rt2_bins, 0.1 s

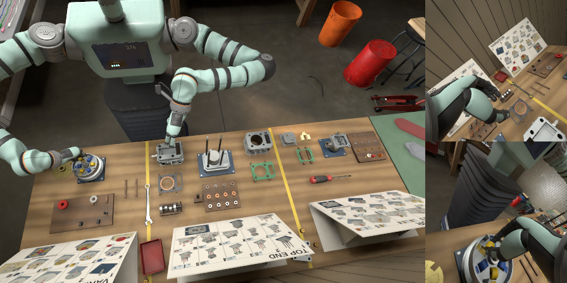R 362 -250 98, -11 -7 -99, -51 86 0, 3, tips 12 28 104, 13 49 106, 6 38 53. L 407 135 279, -5 -26 -97, -98 17 0, 30, tips 13 -18 105, 18 -61 105, 4 -60 105. Base. Camera 775 202 965, -43 10 -89, 14 99 5

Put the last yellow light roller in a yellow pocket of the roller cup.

0 128 128 128 128 128 128 255 128 128 128 128 128 128 128 128 128 128 128 128 128 128 128 161 128 128 128 128 128 128 128 128 128 128 128 128
